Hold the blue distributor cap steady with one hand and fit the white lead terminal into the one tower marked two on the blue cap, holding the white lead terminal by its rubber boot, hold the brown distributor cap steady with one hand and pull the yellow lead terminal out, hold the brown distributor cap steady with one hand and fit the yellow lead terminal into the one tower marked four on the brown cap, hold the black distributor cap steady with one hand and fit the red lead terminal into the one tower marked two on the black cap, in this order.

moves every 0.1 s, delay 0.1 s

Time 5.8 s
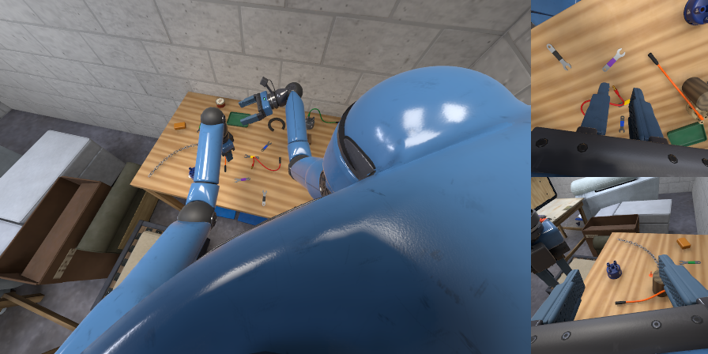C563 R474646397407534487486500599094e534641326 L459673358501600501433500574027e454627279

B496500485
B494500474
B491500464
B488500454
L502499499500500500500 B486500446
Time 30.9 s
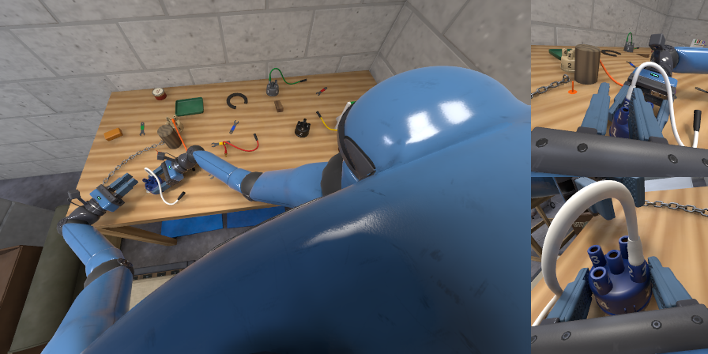C563 R381677326417534456453500588070e493638308 L371660327560501580580500440027e401635242

hold
L500500500
hold
R500501500500500499525
hold
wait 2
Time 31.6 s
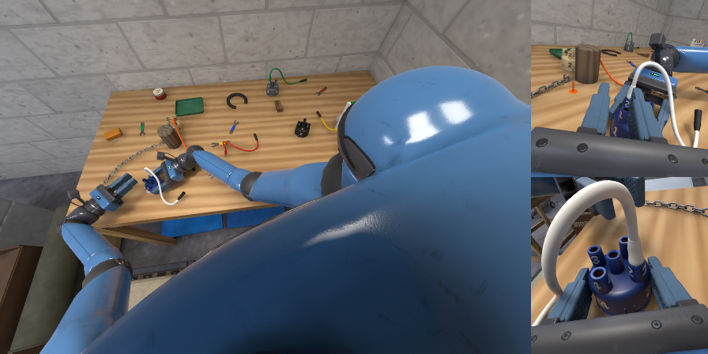C563 R381677326417534456453500588070e493638308 L371660327560501580580500440027e401635242

hold
hold
hold
hold
R509496504 L496493498
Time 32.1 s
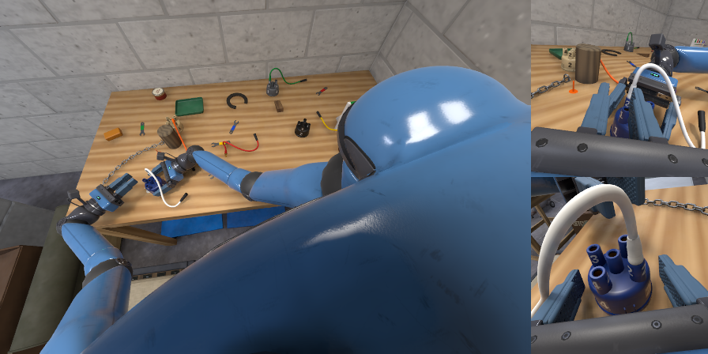C563 R381678326417534456453501588094e493638308 L371660327560501580580500440027e401635242

R524490512 L487480496
R531487521 L486466496
R528487528 L492457496
R522483530 L497454496
R515474527 L498453497
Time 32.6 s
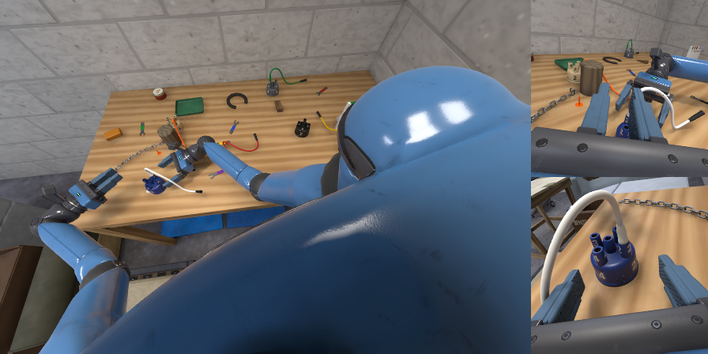C563 R393672336417535456453500589094e500642309 L366645325560502580580500440027e400635240

R510462519 L498464497
R507452510 L499483498
R506448504 L500496499
R506447503
R507447503
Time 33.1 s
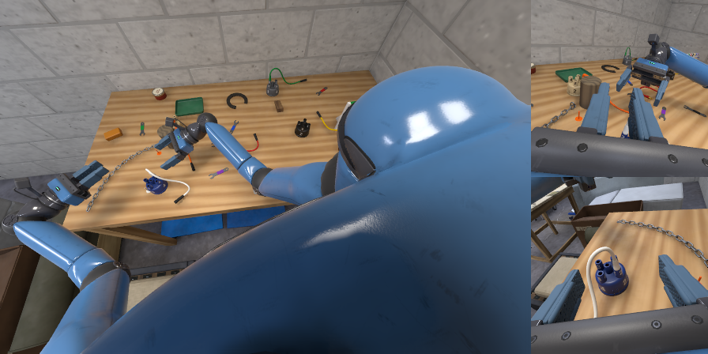C563 R398652344417535456453500589094e502641313 L365632324560502580580500440027e400635240

R507447504
R505459503
R502481501
R500495500
hold
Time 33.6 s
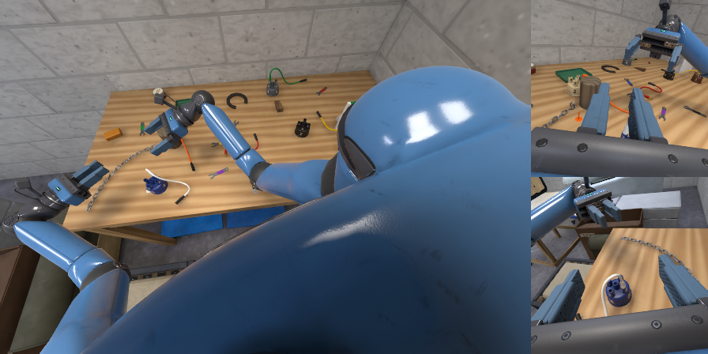C563 R401629345417535456453500589094e500638316 L365633324560501580580500440027e400635240

hold
hold
hold
hold
hold
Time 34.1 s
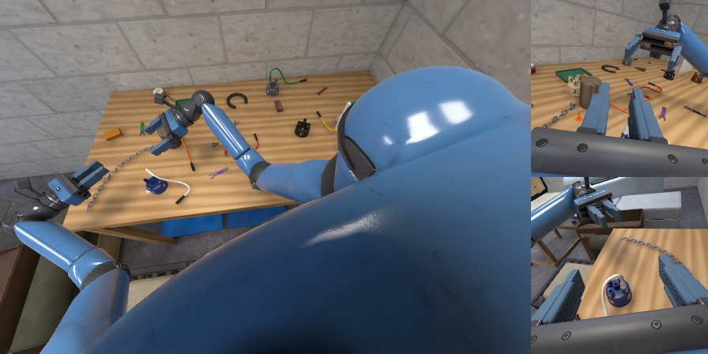C563 R401629345417534456453500588094e500638317 L365633324560501580580500440027e400635240

B499498498
B498493491
B495485480
B491476468
R505499502500500501500 B488467457
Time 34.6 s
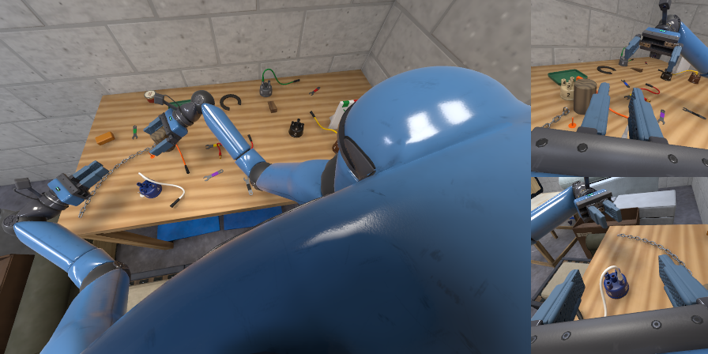C563 R401629346417535456453501588094e499638317 L366633325560501580580500440027e400635238

B486461447
L504498501500500501500 B483455438
R501499500 B481451432
B479448428
L501498499 B478447426
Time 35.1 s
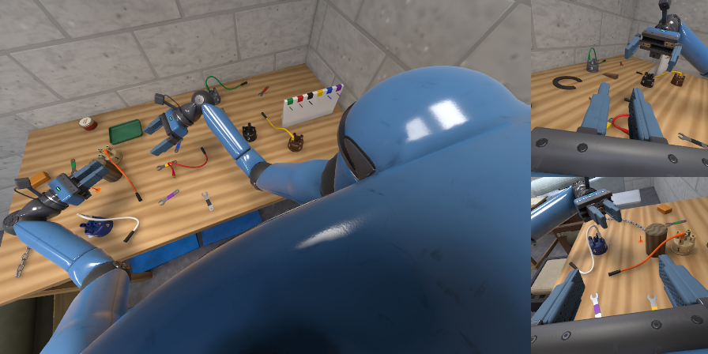C564 R401629345417534456453500588094e501638316 L366633324560501580580500440027e401635239

B478446426
B479447427
B481450431
B483455437
B485461445
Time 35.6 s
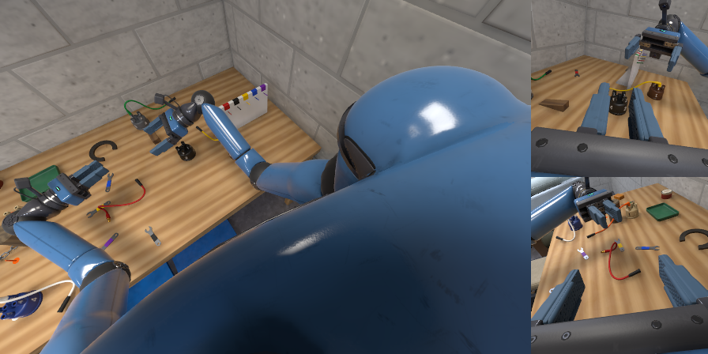C564 R400629345417534456453500588094e495638315 L365632324560502580580500440027e396635235

B487467454
B491474465
B494483476
B498492489
hold
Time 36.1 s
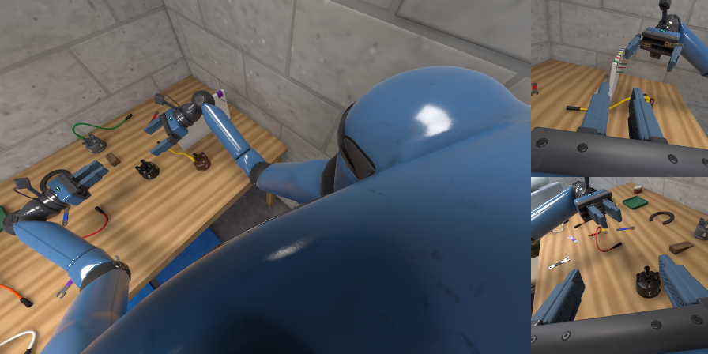C564 R400629345417534456453500588094e498638316 L365632324560502580580500440027e398635238

hold
hold
hold
hold
hold
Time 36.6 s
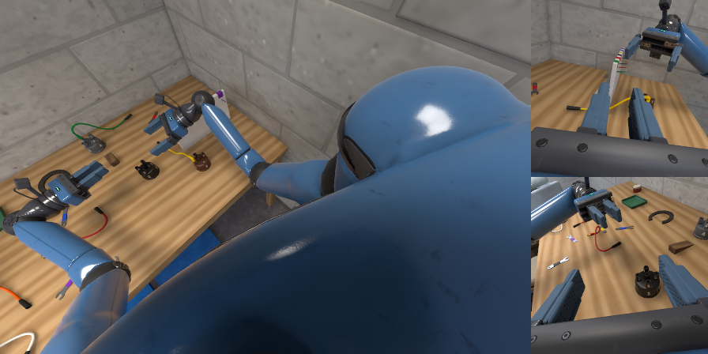C563 R401629345417534456453500588094e500638316 L365633324560501580580500440027e400635240

L500500500
hold
hold
R501499500518492510460 L509504502499499501540
R501499500537485520460 L518508505498498502540
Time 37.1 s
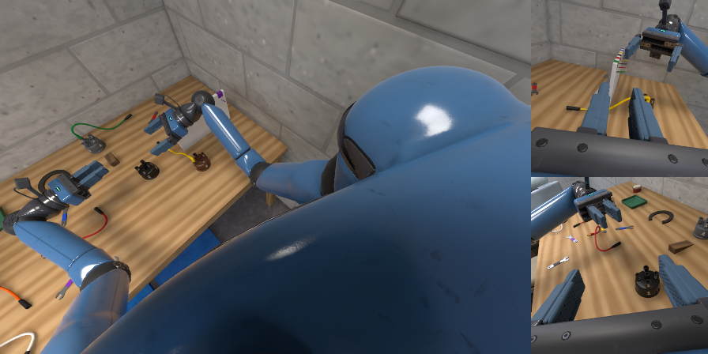C563 R401629345417534456452496588094e500638317 L366633325560502580580500440027e400635240

R501500500543483523460 L521510506497497502540
R500500500543482523500 L520511506497497501540
R500499500544482523460 L520511506497498501540
R500499500544482523460 L520511506497498502536
R500500500543482523473 L520510506497497502500
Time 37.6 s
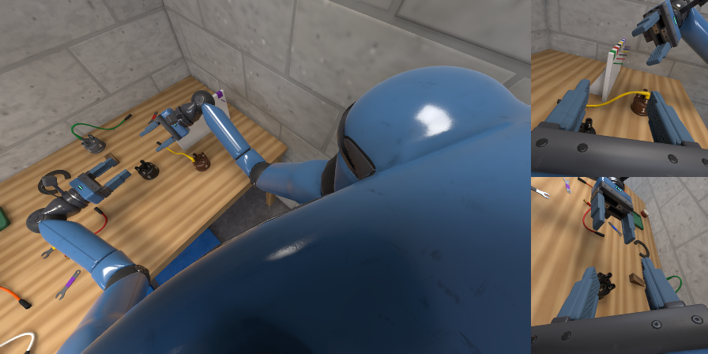C563 R400629345417534456448425540055e500638316 L375638328557507582582499443072e410642237

R501501500541483521500 L520511506497497501500
R506506500532489510500 L520511506497498501500
R511511500523496499500 L520510505497498502500
R512512500518499493500 L520510505497498502500
R512512500517499492500 L520510506498497502500
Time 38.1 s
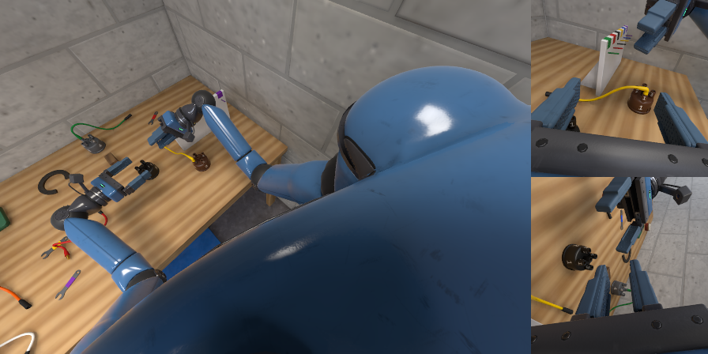C563 R403632345418542460467410472028e501639315 L386644331552514584585499447094e420647235

R513513500517499493500 L520511506498497502500
R513513500517500493500 L520511506497498501500
R513512501517500493500 L519510506497498501500
R513512502517500493500 L519511505497497502500
R513512501517499493500 L520510505497497502500
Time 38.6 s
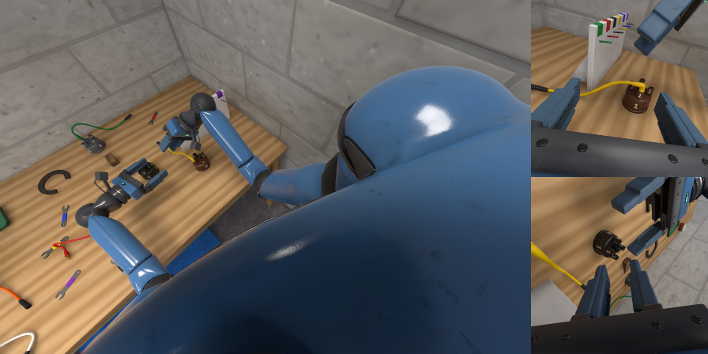C563 R410639346426563477457429445028e503642311 L397650334548520586588499452094e428650232

R513512501517499493500 L520510505497498501500
R513511502517500492500 L520511506497498501500
R513511502517500492500 L519511506497497502500
R513511502517500493500 L520511505497497502500
R513511501517500493500 L520510505497498502500
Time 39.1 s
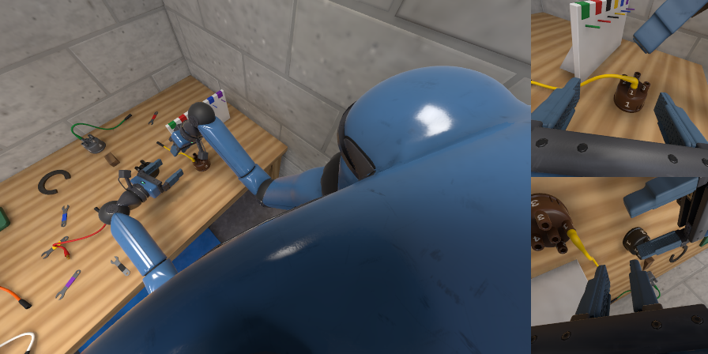C563 R417645347436577499449457425028e505645304 L408656337542527587590499456094e436653228

R513510502518499493500 L520510506497498501500
R513510502517499493500 L520510506497498501500
R513510502517500493500 L520511505497497502500
R512509502516500493500 L518510505498497502500
R508505501510500496500 L511506503
